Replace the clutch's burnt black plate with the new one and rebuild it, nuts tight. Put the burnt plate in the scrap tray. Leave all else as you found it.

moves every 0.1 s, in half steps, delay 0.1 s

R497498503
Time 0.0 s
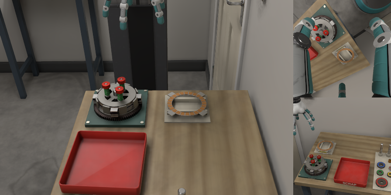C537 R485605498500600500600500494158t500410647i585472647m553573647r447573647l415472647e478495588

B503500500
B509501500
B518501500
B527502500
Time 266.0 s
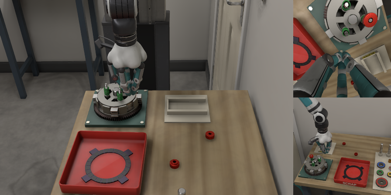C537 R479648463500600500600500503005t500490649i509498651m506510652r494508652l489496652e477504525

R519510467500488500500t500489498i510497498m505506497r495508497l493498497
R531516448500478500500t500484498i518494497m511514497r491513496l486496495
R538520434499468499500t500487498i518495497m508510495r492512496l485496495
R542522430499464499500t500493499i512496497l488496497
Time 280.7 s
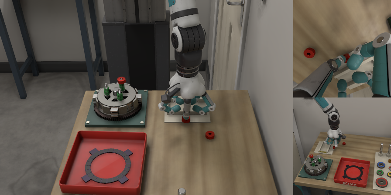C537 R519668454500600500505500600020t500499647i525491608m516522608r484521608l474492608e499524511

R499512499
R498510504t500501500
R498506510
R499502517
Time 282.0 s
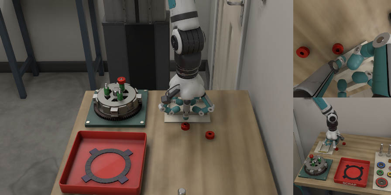C537 R519671458500600500505500600020t500500647i525491608m516522608r484521608l474492608e500524512

R499488514
R499476508
R499466501
R497464500
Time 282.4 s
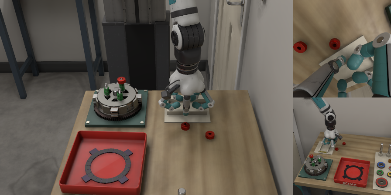C537 R519669460500600500506500600020t500500647i525491608m516522608r484521608l474492608e500521514

R499464499
R499470499
R499480499
hold
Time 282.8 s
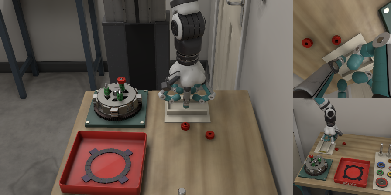C537 R519662460500600500505500600020t500500647i525491608m516522608r484521608l474492608e499516517

R499498501
hold
R497500500
R497504487
R496508471
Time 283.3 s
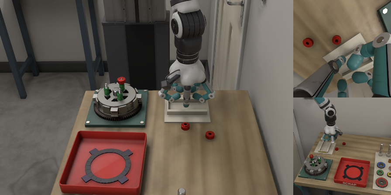C537 R519661459500600500505500600020t500500647i525491608m516522608r484521608l474492608e499517516

R495514459
R493516453
R494522457
R495526467
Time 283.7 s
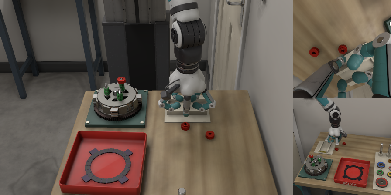C537 R518664451500600500505500600020t500500647i525491608m516522608r484521608l474492608e498522512

R498530483
R499532496
R499530501
R497528503
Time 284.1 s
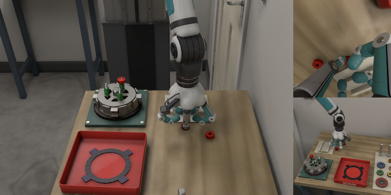C537 R518671446500600501505499600020t500500647i525491608m516522608r484521608l474492608e499530508

R498518507
R498508513
R500500516
R499500517t500501499
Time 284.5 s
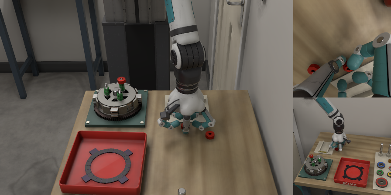C537 R518676447500600500506500600020t500501647i525491608m516522608r484521608l474492608e499532507

R499500514
R499500514t500499500
R499496511
R498494510t500498500
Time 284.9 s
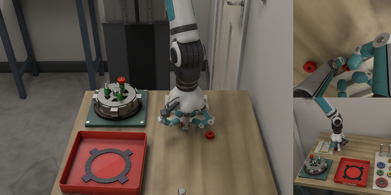C537 R518676450500600500506500600020t500501646i525491608m516522608r484521608l474492608e500531507

R498492507
R498492504
R498492504
R498492504
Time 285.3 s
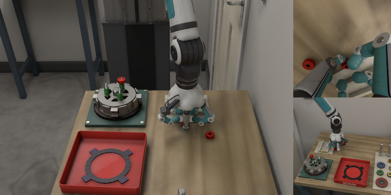C537 R518675451500600500506500600021t500498647i525491608m516522608r484521608l474492608e500529508

R498492504
R498492504
R498492504t500502500
R498494504
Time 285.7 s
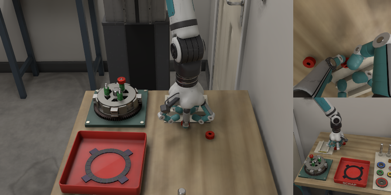C537 R518673451500600500505500600021t500498647i525491608m516522608r484521608l474492608e499528509

R498494504
R500494506t500503499
R498494507
R498494507t500503498
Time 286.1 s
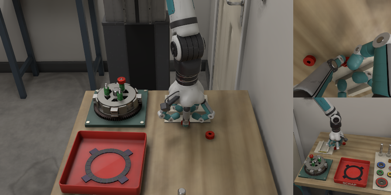C537 R519672452500600500506500600020t500499647i525491608m516522608r484521608l474492608e499527509

R498494507t500502499
R498494507
R498496507t500502499
R498496507
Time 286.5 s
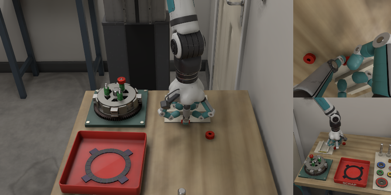C537 R519671453500600500506500600020t500499647i525491608m516522608r484521608l474492608e499526510

R498496507t500501499
R497496508t500501498
R497498508
R499498508t500502499
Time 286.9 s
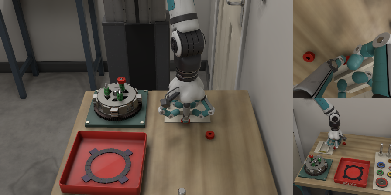C537 R518670454500600500505500600020t500500646i525491608m516522608r484521608l474492608e499525511

R499498508t500503499
R498498507t500501500
hold
hold
